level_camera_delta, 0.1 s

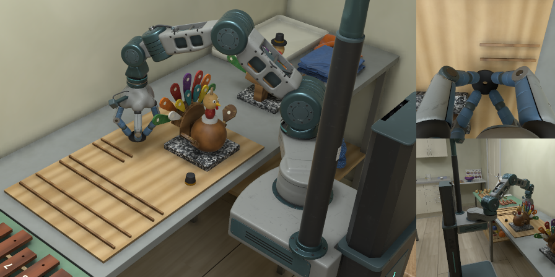R -151 1034 1558, 1 100 -1, -11 1 99, 32, tips 0 -28 156, 28 0 156, 0 23 156, -25 0 156. Base. Camera 1114, 3 56 83, 100 -6 0

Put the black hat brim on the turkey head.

R498446502500500500485t500508497i486500494m500488494r515500493
